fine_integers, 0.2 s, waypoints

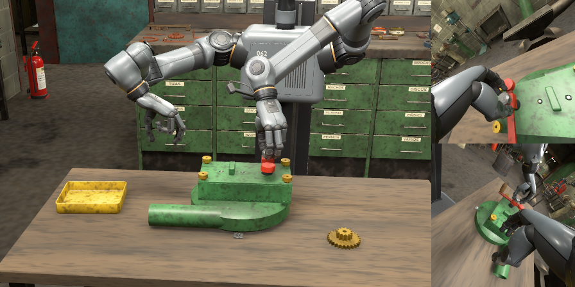R 589 -278 207, 1 0 -100, -12 99 0, 50, tips 17 13 123, 27 80 125, 6 80 124, -13 40 67. L 569 6 184, -1 0 -100, -86 -50 1, 35, tips 17 -21 123, 26 -73 125, 6 -72 124, -13 -42 60. Base. Camera 1935 142 763, -91 -18 -38, -20 98 0
58918,-27786,20740,-1871,31309,-13,5006,1697,1335,12341,2657,8010,12481,560,7971,12432,-1312,4038,6653,56851,576,18443,27160,-15639,-80,3514,1730,-2084,12346,2588,-7268,12453,560,-7227,12448,-1341,-4204,5999,0,0,0

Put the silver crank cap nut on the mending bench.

58950,-27778,20700,-1870,31310,-31,5048,1706,1308,12340,2668,8030,12483,560,7991,12437,-1315,3974,6667,56750,635,18425,22814,-21413,-18,3640,1736,-2022,12348,2555,-7319,12447,560,-7269,12447,-1341,-4104,6499,0,0,5
